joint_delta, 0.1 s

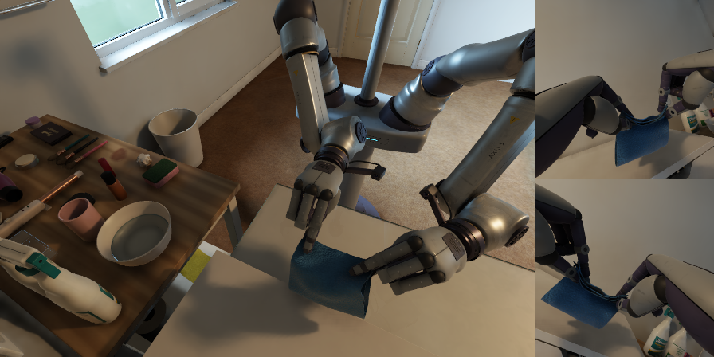R joints -26 61 92 -154 62 150, 714 110 967, 78 7 -63, 63 2 78, 0, tips 15 39 137, 23 54 138, 6 32 81, -11 28 71. L joints 12 46 101 -51 -62 30, 715 205 965, 60 -64 -48, -61 3 -80, 0, tips 12 -43 138, 23 -55 138, 5 -33 82, -11 -28 70. Camera 924 191 1358, -56 -40 -73, -54 84 -5

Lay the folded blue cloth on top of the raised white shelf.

R526550373486437481500t505533486i497469482m500500498r500500501 L488559370484549555500t508466484i497532482m500500498r500500501
